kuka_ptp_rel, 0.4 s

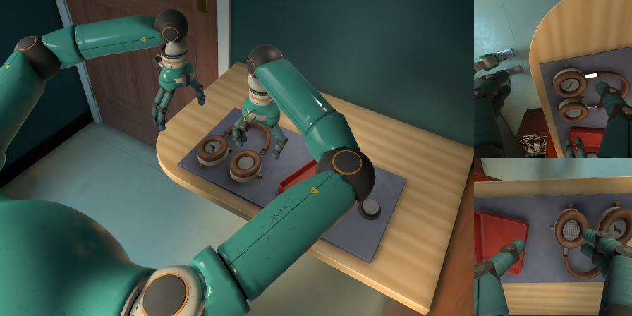R joints 125 58 -77 86 103 -96 -31, 567 -145 146, -1 -1 -100, 7 100 -1, 78, tips 0 -48 146, 12 47 147, -12 47 147. L joints 125 48 -70 80 -80 100 42, 568 78 166, 0 -1 -100, 95 -32 0, 120, tips 0 69 146, 12 -68 147, -12 -68 147. Torso joints 352. Base. Camera -68 -395 816, 62 30 -72, 46 -89 2

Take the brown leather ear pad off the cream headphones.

R: PTP_REL {A1 -1.24, A2 -3.24, A3 -2.82, A4 -4.09, A5 -1.12, A6 3.34, A7 -1.35}
R: GRIP(77.7)
L: PTP_REL {A1 -0.64, A2 -11.38, A3 -3.01, A4 -11.61, A5 -3.24, A6 -4.06, A7 10.97}
L: GRIP(120.1)
